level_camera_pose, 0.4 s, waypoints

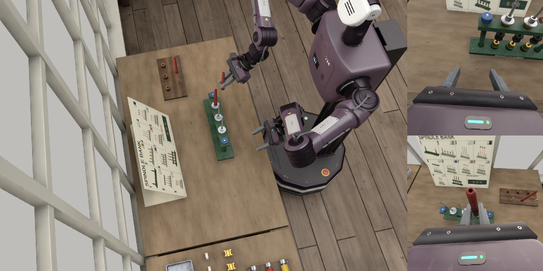R 48 1433 861, -66 71 -26, -38 -1 93, 14. L 205 1648 687, -70 70 -14, -21 0 98, 69. Base. Camera 1744, -2 92 40, 100 2 0
R512858465434571474462499593014 L551912422430570486479500598069 B500500500

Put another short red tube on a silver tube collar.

R508860447434570473462500593010
